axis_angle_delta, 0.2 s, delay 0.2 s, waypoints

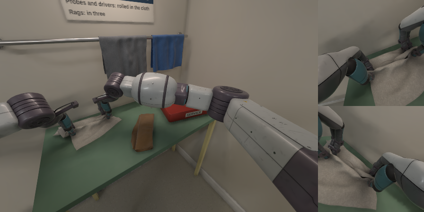R 869 101 21, 3 6 -100, 85 52 6, 3, tips 21 48 151, 30 71 153, 6 73 154. L 782 255 23, 10 -11 -99, -90 -44 -4, 0, tips 22 -49 151, 29 -68 153, 6 -71 154. Base. Head -17 33. Camera 267 -26 436, 80 -25 -54, -29 -96 0

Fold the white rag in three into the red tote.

right position: 0.0 0.0 0.8; rotation: 0.09 -0.92 0.39 0.1; gripper: 0.0; thumb: 0.0 0.3 -0.1; index: 0.0 -0.1 0.0; middle: 0.0 0.1 0.0
left position: 0.0 0.0 0.8; gripper: 0.0; thumb: 0.0 -0.4 -0.1; index: 0.1 0.3 -0.1; middle: 0.0 0.0 0.0
base: -0.1 0.0 0.0
head: -0.1 -0.4
